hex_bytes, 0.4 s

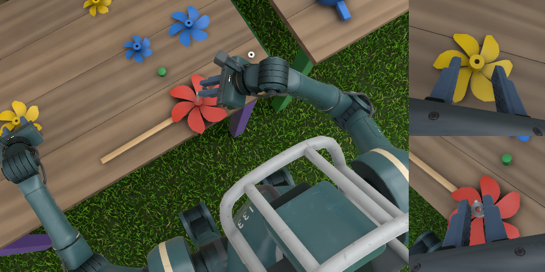R 3 981 334, -68 73 11, 16 0 99, 17. L -486 1066 260, -41 68 60, 83 0 56, 40. Base. Camera 1119, 0 98 22, 100 0 0

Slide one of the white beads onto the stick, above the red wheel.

82D7DF8B3800800800FFF800800800800800800A3A800800800
